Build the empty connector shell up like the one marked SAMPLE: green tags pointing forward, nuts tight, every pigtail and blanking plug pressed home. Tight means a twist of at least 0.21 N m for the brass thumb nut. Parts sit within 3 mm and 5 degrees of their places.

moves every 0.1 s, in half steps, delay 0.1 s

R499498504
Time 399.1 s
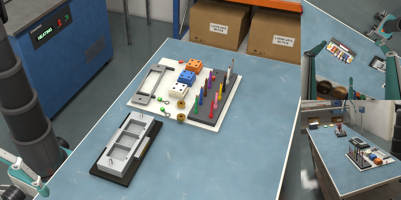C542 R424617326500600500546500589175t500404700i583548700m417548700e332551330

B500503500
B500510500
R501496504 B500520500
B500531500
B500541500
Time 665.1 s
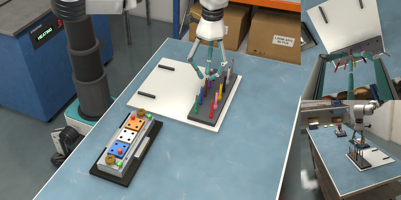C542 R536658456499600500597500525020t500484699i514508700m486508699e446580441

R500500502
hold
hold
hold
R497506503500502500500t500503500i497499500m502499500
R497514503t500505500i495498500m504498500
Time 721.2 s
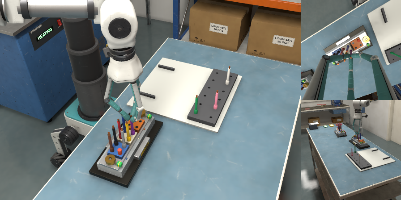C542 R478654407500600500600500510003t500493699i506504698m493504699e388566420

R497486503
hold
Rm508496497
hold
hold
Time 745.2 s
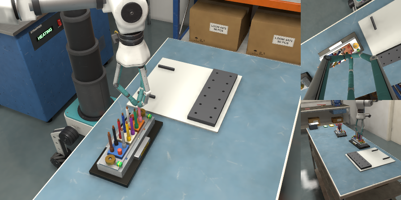C542 R483652419500600500599500510001t500495699i507504699m493505699e392569421

hold
hold
R495502503
R495492503
R495490503
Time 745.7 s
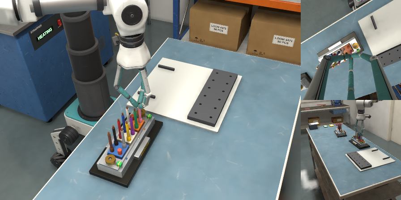C542 R483653420500600500599500510001t500495699i506504699m493505699e392570421

R497490503
hold
hold
Ri490497496
Rt500504498i493497497m508496497
Rt500501499i498499499m503499499
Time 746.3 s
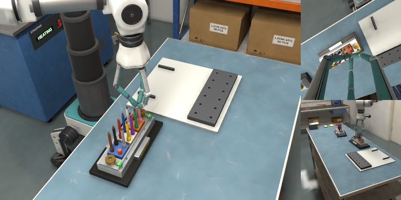C542 R483652420500600500599500510001t500495699i506504700m493505700e391569421

Rt500499500i501500500m499500500
Rt500499500i501501500m499501500
Rt500498500i501501500m498501500
Rt500497500i502501500m498501500
Rt500497500i503502500m498501500
Rt500497500m500500499
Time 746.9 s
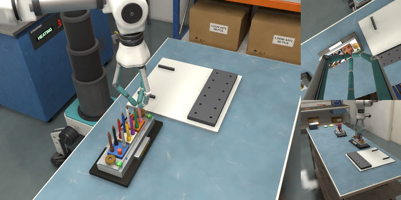C542 R483652420500600500599500510008t500492699i509505700m490507700e392569421

R500496502i501500499
R500488502t500498500
R500476502m500499500
R499464504
R499460504
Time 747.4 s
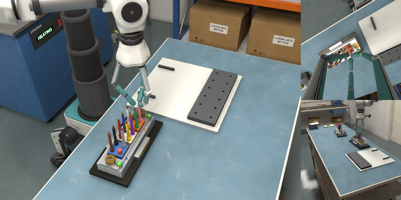C542 R483651420500600500599500510010t500489699i510506699m490506699e391569421

R499468504
hold
hold
hold
R497480503t500496500i503502500m497502500
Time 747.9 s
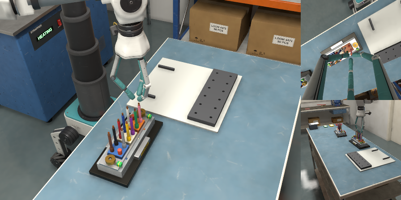C542 R483645420500600500599500510010t500488699i510506699m490506699e391567420

R491462510t500491500i508505500m492505500
R472448530t500486500i512507500m488507500
R450450554t500485500i514508500m486508500
R427456579t500484500i514508500m485508500
R412464592t500484500i514508500m485509500
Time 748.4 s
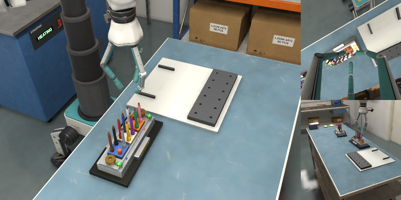C542 R478638425500600499599500510046t500470699i525515699m475514699e387564420

R408468597t500484500i515508500m485509500
R411472594t500487500i512507500m488507500
R428476577502500500500
R446482559i503502500
R471488534
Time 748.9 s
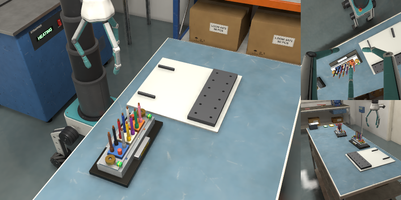C542 R459632444500600499599500510089t500449699i544525699m456525699e371553420

R487494518
hold
hold
hold
hold
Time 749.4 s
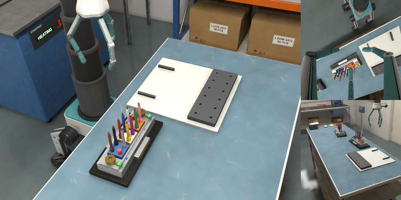C542 R457631446500600500599500510089t500449699i544525699m456525699e370552420

hold
hold
hold
hold
hold
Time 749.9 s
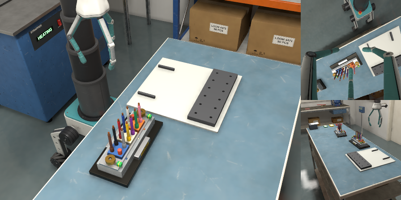C542 R457631446500600500599500510089t500449699i544525699m456525699e370552420

done
